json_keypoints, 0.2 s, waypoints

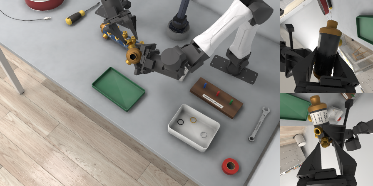R 343 -45 1044, 37 68 -63, -58 70 42, 42. L 339 -25 980, 0 -99 -15, 65 12 -75, 52. Camera 940 320 1836, -46 -25 -85, -50 86 2
{"right": {"points": [298.9, -127.1, 1119.6, 360.8, -66.9, 1030.8, 325.3, -23.7, 1056.7]}, "left": {"points": [339.2, 94.1, 998.5, 362.9, -20.4, 953.2, 315.9, -28.7, 1007.7]}}

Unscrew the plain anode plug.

{"right": {"points": [301.8, -126.4, 1121.6, 352.8, -66.1, 1026.1, 340.3, -22.1, 1066.9]}, "left": {"points": [339.2, 94.1, 998.5, 359.7, -20.9, 957.0, 319.2, -28.1, 1003.9]}}
